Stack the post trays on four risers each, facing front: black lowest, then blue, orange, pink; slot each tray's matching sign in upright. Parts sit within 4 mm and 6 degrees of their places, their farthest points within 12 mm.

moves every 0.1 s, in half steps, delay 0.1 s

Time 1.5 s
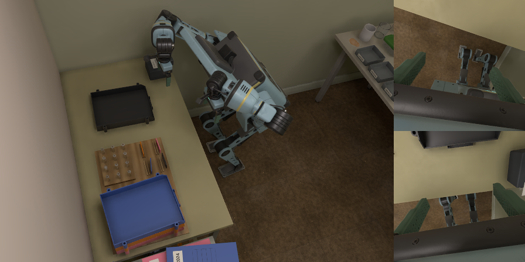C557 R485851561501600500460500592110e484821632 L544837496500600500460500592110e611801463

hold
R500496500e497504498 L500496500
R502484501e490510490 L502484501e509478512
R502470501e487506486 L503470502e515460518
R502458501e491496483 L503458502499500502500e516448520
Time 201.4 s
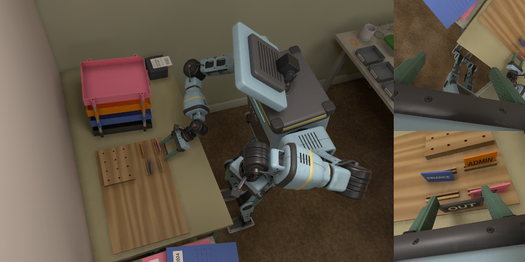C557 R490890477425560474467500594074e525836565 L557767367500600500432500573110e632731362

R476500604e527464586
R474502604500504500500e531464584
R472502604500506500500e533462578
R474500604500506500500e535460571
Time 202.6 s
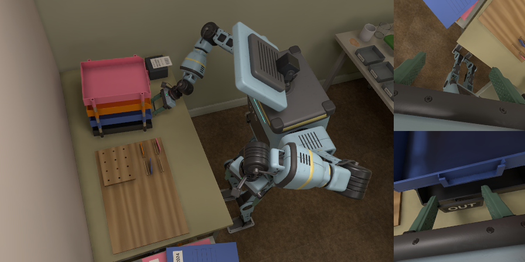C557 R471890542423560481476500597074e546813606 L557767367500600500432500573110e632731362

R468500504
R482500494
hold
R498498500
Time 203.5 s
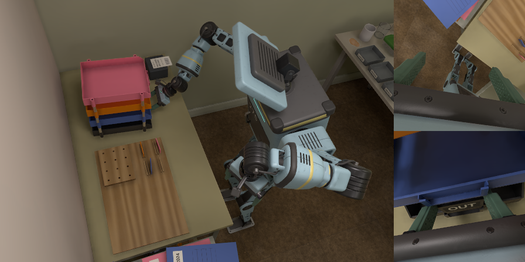C557 R464890545422560482477500597074e544813605 L557767367500600500432500573110e632731363

R500512498
R500516500
R500514500
R500508500
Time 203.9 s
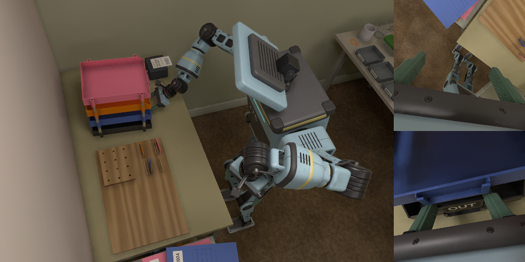C557 R464892545422560483478500598074e544814604 L557767367500600500432500573110e632731363

hold
R500500500
hold
R500502500
R500510500
R500518500
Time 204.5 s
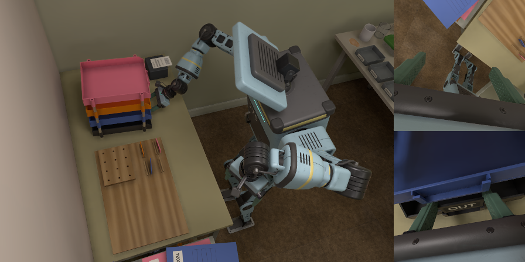C557 R464893545422560483478500598074e543815604 L557767367500600500432500573110e632731363

R500518500
R500512500
R500506500
hold
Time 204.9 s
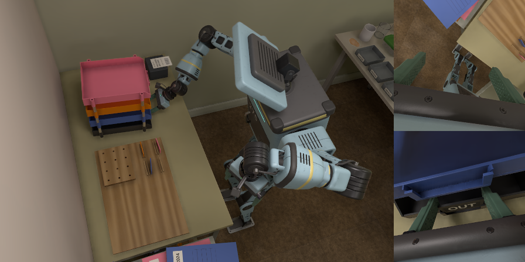C557 R464896545422560483478500598074e543817603 L557767367500600500432500573110e632731362

hold
R500502500500500500517
hold
hold
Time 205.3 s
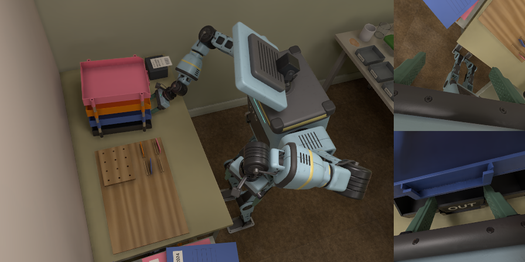C557 R464897545422560483478500598088e543817602 L557767367500600500432500573110e632731362

hold
R506494500
R518486502
R530480488500498500500
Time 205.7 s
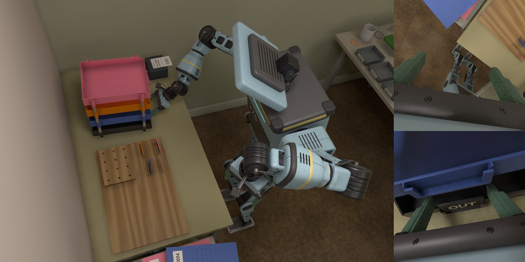C557 R465896545422560483478500598091e543817603 L557767367500600500432500573110e632731362

R539480459500496500500
R543482431500494500500e486504488
R541488409500494500500e474514474
R536490397500492500500e467526462
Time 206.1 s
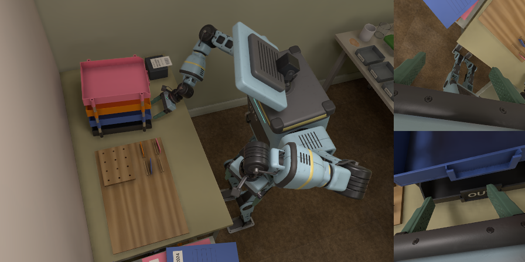C557 R473892534423560480475500597091e543816603 L557767367500600500432500573110e632731362

R534494393500490500500e465532455
R532496395500490500500e463534449
R530496394500492500500e463536441
R530496394500492500500e465536435
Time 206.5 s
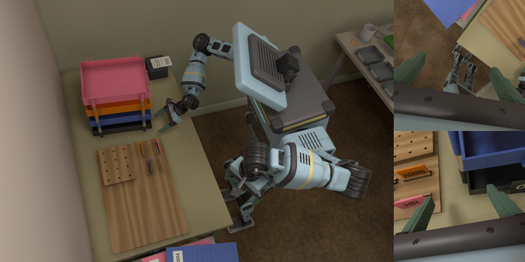C557 R480891512424560475469500595091e536822594 L557767367500600500432500573110e632731362

R530496396500492500500e467536430
R525498412e473532436
R517500436e481524450
R509498464
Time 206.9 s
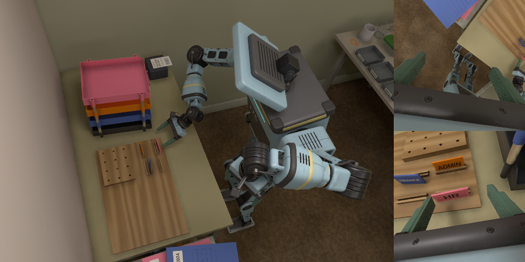C557 R486890491425560472465500594091e529830580 L557767367500600500432500573110e632731362

R506500486
hold
hold
hold
R490506496
